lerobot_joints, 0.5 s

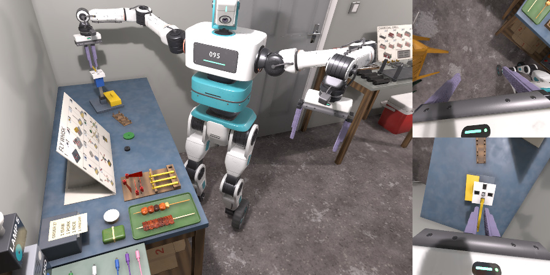R joints 71 119 -75 74 -80 91 -105, 132 -742 238, 1 1 -100, 88 -48 0, 17. L joints 6 109 6 104 111 -96 16, 351 472 326, 0 0 -100, 0 -100 0, 128. Torso joints 395. Base. Camera 1170 453 871, -72 -33 -60, -45 89 5
{"right_j1.pos": 71.1, "right_j2.pos": 118.8, "right_j3.pos": -74.7, "right_j4.pos": 73.6, "right_j5.pos": -80.1, "right_j6.pos": 91.2, "right_j7.pos": -105.0, "right_grip.pos": 13, "left_j1.pos": 5.7, "left_j2.pos": 108.8, "left_j3.pos": 6.1, "left_j4.pos": 104.3, "left_j5.pos": 111.3, "left_j6.pos": -96.5, "left_j7.pos": 15.6, "left_grip.pos": 100, "t1.pos": 394.9, "forward.pos": 0.0, "left.pos": 0.0, "turn_left.pos": 0.0}

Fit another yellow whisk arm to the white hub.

{"right_j1.pos": 70.1, "right_j2.pos": 122.0, "right_j3.pos": -66.0, "right_j4.pos": 90.8, "right_j5.pos": -78.8, "right_j6.pos": 96.5, "right_j7.pos": -97.3, "right_grip.pos": 16, "left_j1.pos": 5.6, "left_j2.pos": 109.1, "left_j3.pos": 6.3, "left_j4.pos": 104.2, "left_j5.pos": 111.5, "left_j6.pos": -96.6, "left_j7.pos": 15.6, "left_grip.pos": 100, "t1.pos": 392.9, "forward.pos": 0.0, "left.pos": 0.0, "turn_left.pos": 0.0}
